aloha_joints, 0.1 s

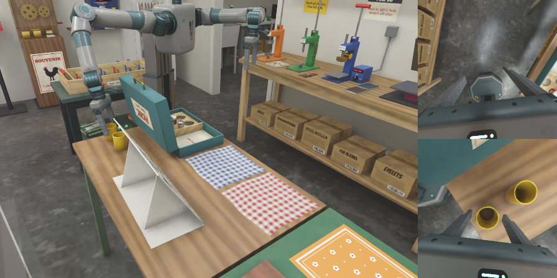R joints 64 119 -117 94 -61 36 -68, 107 -773 860, 17 6 -98, 35 -94 0, 90. L joints 95 4 -88 83 -86 93 -101, 595 -90 1092, 0 0 -100, 0 -100 0, 128. Torso joints 782. Base. Camera 1106 -1729 1526, -37 79 -48, 90 43 2
[1.652, 0.072, -1.536, 1.452, -1.495, 1.619, -1.758, 1.00, 1.117, 2.086, -2.036, 1.633, -1.058, 0.624, -1.184, 0.70, 0.782, 0.000, 0.000, 0.000]

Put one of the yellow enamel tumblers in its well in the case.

[1.652, 0.072, -1.536, 1.452, -1.495, 1.619, -1.758, 1.00, 1.116, 2.083, -2.034, 1.632, -1.058, 0.625, -1.182, 0.39, 0.782, 0.000, 0.000, 0.000]
